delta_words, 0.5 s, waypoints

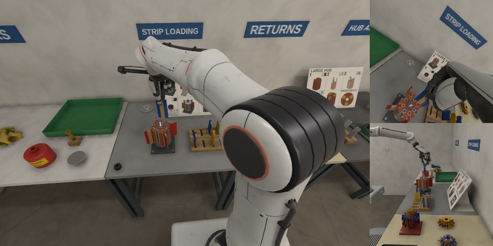R -120 434 611, -1 100 -1, 1 1 100, 2, tips 21 54 176, 33 78 178, 9 78 177, -14 61 79, -31 60 72. Base. Camera 756, 0 69 72, 100 0 0

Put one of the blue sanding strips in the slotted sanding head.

R left 78 down 26 away 7 cw 17 close 2t504533486i497483493m499485492r500500500l501500500 B500500500
